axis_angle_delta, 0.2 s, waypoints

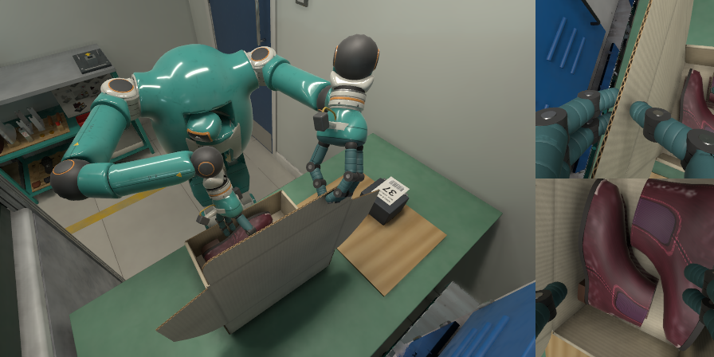R 535 -47 181, 36 12 -92, -84 -39 -38, 100, tips 0 -59 146, 12 58 147, -12 58 146. L 662 102 435, 52 -43 -74, -84 -39 -36, 7, tips 0 13 145, 12 -10 147, -12 -11 147. Base. Camera 886 -110 808, -61 25 -75, 41 91 -3

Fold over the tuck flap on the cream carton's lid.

right position: 0.6 -0.5 0.2; rotation: 0.42 -0.61 -0.67 3.4; gripper: 8.0; thumb: 0.0 1.0 -0.1; index: 0.0 -1.1 -0.1; middle: 0.0 -1.2 0.1
left position: -0.8 -0.1 -0.1; rotation: 0.17 -0.93 -0.33 4.6; gripper: 0.0; thumb: 0.0 -0.5 0.0; index: 0.0 0.6 -0.2; middle: 0.0 0.5 0.0
base: -0.1 0.0 0.0
